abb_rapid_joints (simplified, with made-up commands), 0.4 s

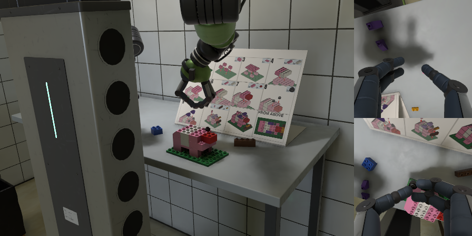R joints -24 -21 101 46 -72 85, 289 -34 854, 8 11 -99, 26 -96 -9, 1, tips 0 -9 130, 12 14 131, -12 4 128. L joints -23 -30 105 -41 -80 -79, 257 222 836, 0 0 -100, 37 93 0, 32, tips 0 25 146, 12 -24 147, -12 -24 147. Torso joints 786. Base. Camera -533 -548 1138, 77 55 -31, 56 -82 -6
T_ROB_R: MoveAbsJ [-24.2,-21.3,101.4,46.2,-72.1,85.3], v10, fine, tool0;
T_ROB_R: g_MoveTo 0.8;
T_ROB_R: Set_thumb [0.0,-9.3,129.8];
T_ROB_R: Set_index [11.5,13.6,131.0];
T_ROB_R: Set_middle [-11.5,3.7,128.2];
T_ROB_L: MoveAbsJ [-23.3,-30.3,105.0,-41.0,-79.6,-78.8], v10, fine, tool0;
T_ROB_L: g_MoveTo 31.6;
T_ROB_L: Set_thumb [0.0,24.7,145.7];
T_ROB_L: Set_index [11.5,-24.0,146.6];
T_ROB_L: Set_middle [-11.5,-23.9,146.8];
Set_torso [786.3];
Set_base [0.0,0.0,0.0];

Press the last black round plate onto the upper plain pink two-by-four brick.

T_ROB_R: MoveAbsJ [-24.2,-21.2,101.3,46.2,-72.1,85.3], v200, fine, tool0;
T_ROB_R: g_MoveTo 0.0;
T_ROB_R: Set_thumb [0.0,-3.3,126.5];
T_ROB_R: Set_index [11.5,3.7,125.3];
T_ROB_R: Set_middle [-11.5,3.4,128.0];
T_ROB_L: MoveAbsJ [-23.1,-30.2,104.9,-41.0,-79.5,-79.0], v150, fine, tool0;
T_ROB_L: Set_thumb [0.0,25.0,145.8];
T_ROB_L: Set_index [11.5,-24.3,147.4];
T_ROB_L: Set_middle [-11.5,-23.6,147.0];
Set_base [-42.1,19.0,-12.9];
